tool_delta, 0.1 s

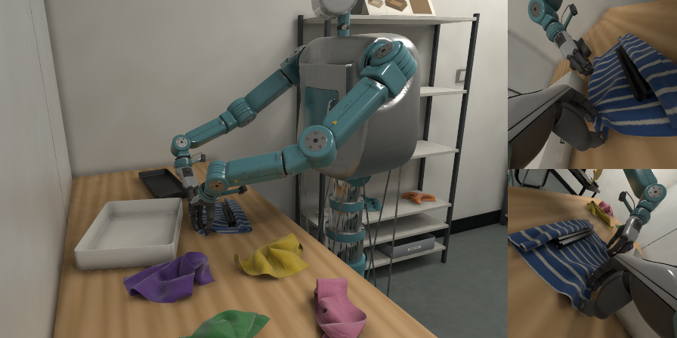R -229 517 1296, -3 100 -2, 35 0 -94, 31, tips 15 22 124, 21 69 125, 4 68 125. L -167 518 1107, -6 100 -3, 61 1 -80, 30, tips 15 -22 124, 21 -68 125, 4 -67 125. Base. Camera 532, -1 29 96, 100 2 0

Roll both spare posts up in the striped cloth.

R500499501500500500512t500493499i500506500m500504500 L500502501500500500510t500506501i499495501m500498500 B500500500
